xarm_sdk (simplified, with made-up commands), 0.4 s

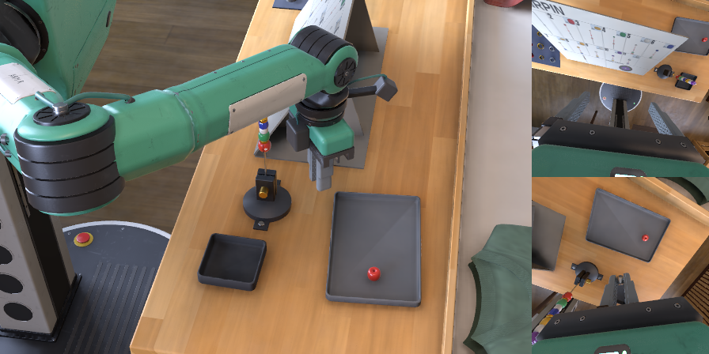R 553 -251 1012, 0 0 -100, 54 -84 0, 13. L 420 80 1219, 0 0 -100, 0 -100 0, 110. Camera 652 -1160 1901, -14 70 -70, 99 16 -3
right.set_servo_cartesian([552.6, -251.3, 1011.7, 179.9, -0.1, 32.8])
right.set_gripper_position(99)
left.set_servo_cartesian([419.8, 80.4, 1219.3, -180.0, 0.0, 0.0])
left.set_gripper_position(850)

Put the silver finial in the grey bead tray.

right.set_servo_cartesian([597.2, -291.8, 942.6, 179.9, -0.5, 21.4])
right.set_gripper_position(4)
left.set_servo_cartesian([419.9, 80.3, 1218.9, -180.0, -0.1, 0.0])
